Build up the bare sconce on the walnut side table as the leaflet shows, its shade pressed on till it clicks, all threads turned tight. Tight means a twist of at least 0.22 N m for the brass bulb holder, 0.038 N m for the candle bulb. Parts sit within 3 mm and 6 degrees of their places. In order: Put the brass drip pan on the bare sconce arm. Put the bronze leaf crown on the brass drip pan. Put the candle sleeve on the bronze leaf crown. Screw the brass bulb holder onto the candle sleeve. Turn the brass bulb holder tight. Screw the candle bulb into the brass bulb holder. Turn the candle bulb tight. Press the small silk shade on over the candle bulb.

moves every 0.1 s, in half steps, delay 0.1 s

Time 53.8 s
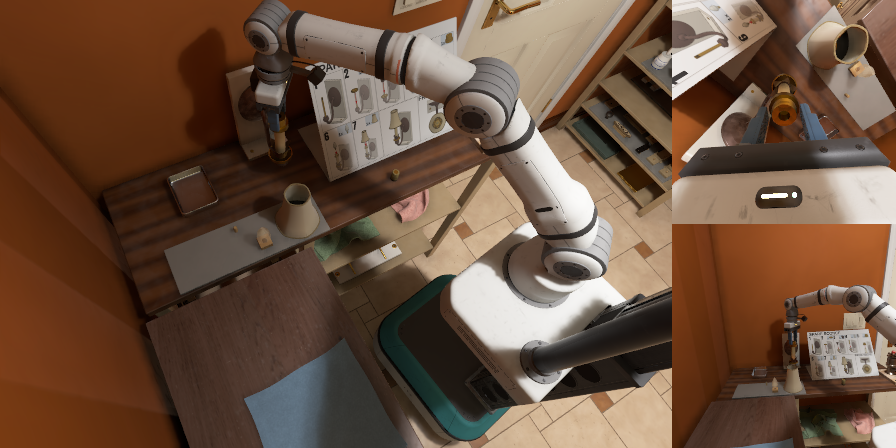C563 R482686406500600500492500400044e567623369

R500500500498374500500
R500500500498374500500
R502498500498374500500
R500498500498376502500
R500500500498376502500
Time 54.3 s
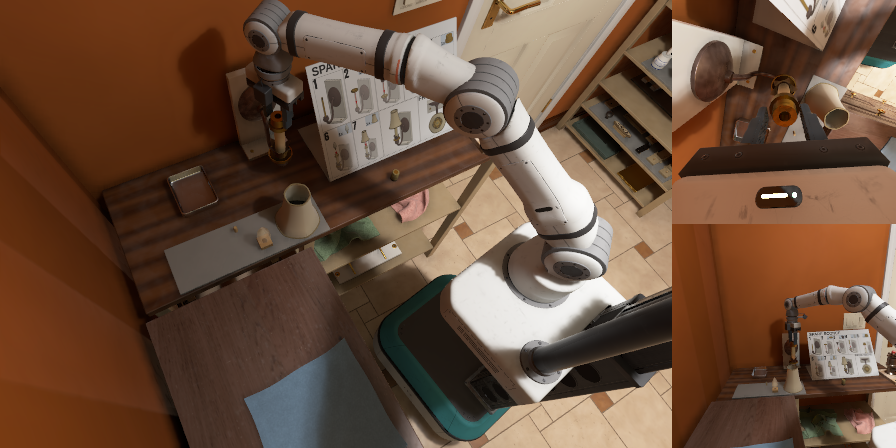C563 R482686406500600500586500449044e566624369

R500500500498376500500
R500500500498374500500
R500500498498374500500
R502500500498382502494
R500498500500424502500
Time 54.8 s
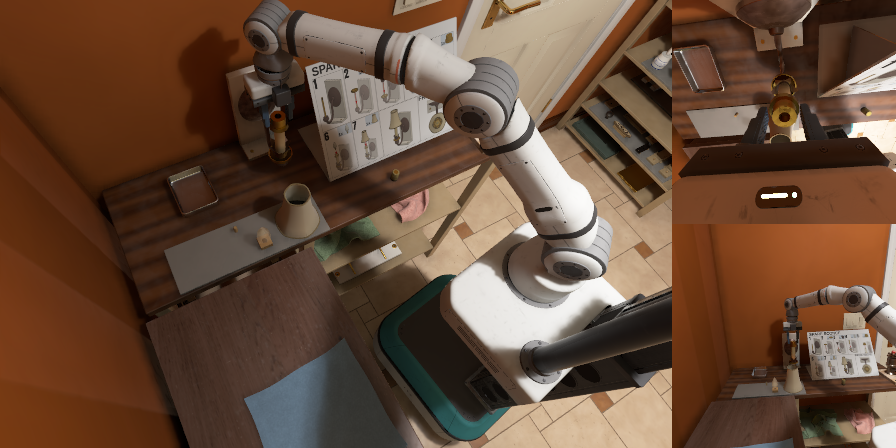C563 R482686406500600500583500556044e566624369

R500498500
R500498498500496500494
R500500500
R500500500500500500494
hold
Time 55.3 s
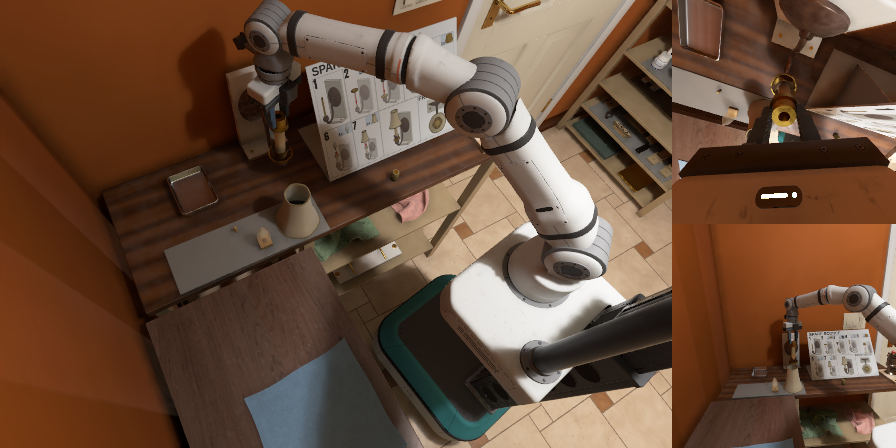C563 R482686406500600500560500580033e567623369

hold
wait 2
R500500500500550500500
R500500500500600500500
R500500500502624500500
R500500500502626498500
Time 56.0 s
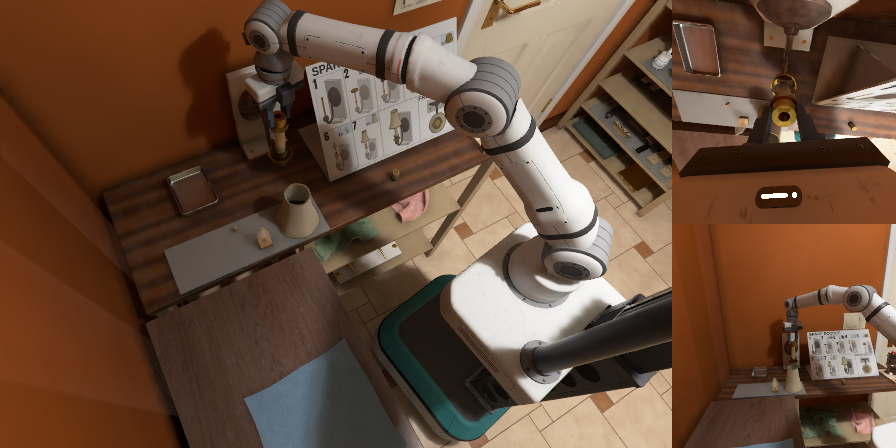C563 R482686406499600500583501555033e567623369

R500500500502626498500
R500500500502624498500
R500500500502624500500
R500500500502626500500
R498500500502626500500
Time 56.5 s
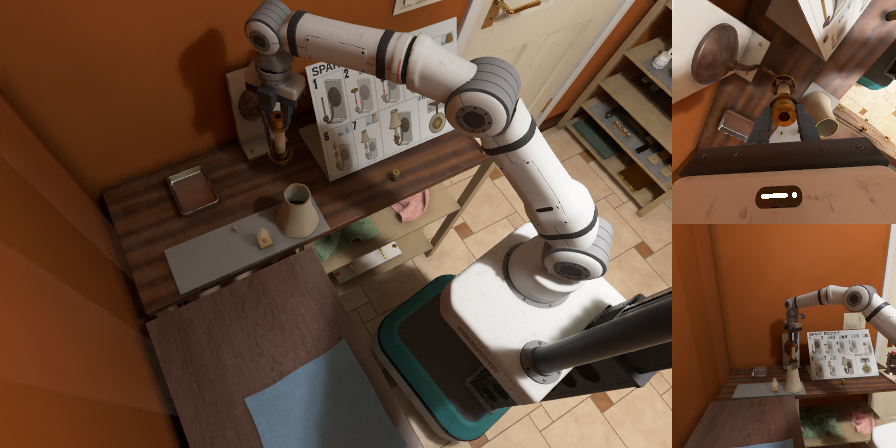C563 R482686406500600500586500449032e567623369

R498500500502626498500
R498500500502626500500
R500500500502626500504
R500502500502624500500
R500502500502624498500
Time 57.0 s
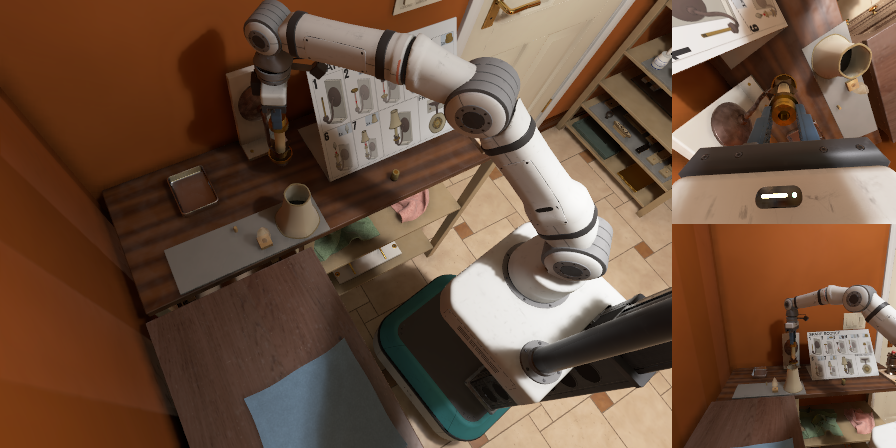C563 R482686406500600500491500400032e567623369

R500502500502626498500
R500502500502626500500
R500502500502624500500
R500502500502624498500
R500502500502626498500
